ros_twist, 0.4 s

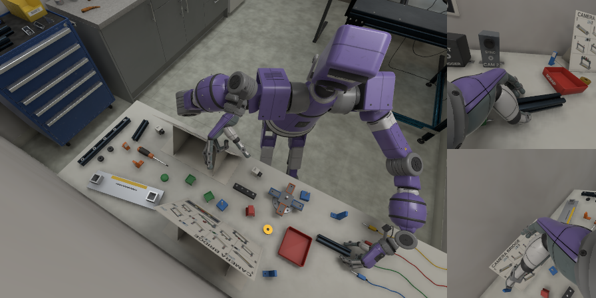R 363 -353 480, 78 31 -54, 16 -94 -31, 96, tips 15 -12 123, 24 105 124, 6 106 125, -10 40 66. L 558 161 28, -31 -59 -74, -89 46 0, 45, tips 15 -17 124, 24 -77 125, 6 -77 125, -10 -40 66. Base. Camera 679 -368 1063, -52 0 -85, -1 100 1

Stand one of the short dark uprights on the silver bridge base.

right_twist: {linear: {x: 0.000, y: 0.000, z: 0.000}, angular: {x: 0.00, y: 0.00, z: 0.00}}
right_gripper: {position: 0.096}
right_thumb: {thumb_x: 0.000, thumb_y: 0.000, thumb_z: 0.000}
right_index: {index_x: 0.000, index_y: 0.000, index_z: 0.000}
right_middle: {middle_x: 0.000, middle_y: 0.000, middle_z: 0.000}
right_ring: {ring_x: 0.000, ring_y: 0.000, ring_z: 0.000}
left_twist: {linear: {x: -0.003, y: -0.004, z: -0.022}, angular: {x: 0.00, y: 0.00, z: 0.00}}
left_gripper: {position: 0.046}
left_thumb: {thumb_x: 0.000, thumb_y: 0.000, thumb_z: 0.000}
left_index: {index_x: 0.000, index_y: 0.000, index_z: 0.000}
left_middle: {middle_x: 0.000, middle_y: 0.000, middle_z: 0.000}
left_ring: {ring_x: 0.000, ring_y: 0.000, ring_z: 0.000}
cmd_vel: {linear: {x: 0.000, y: 0.000}, angular: {z: 0.000}}
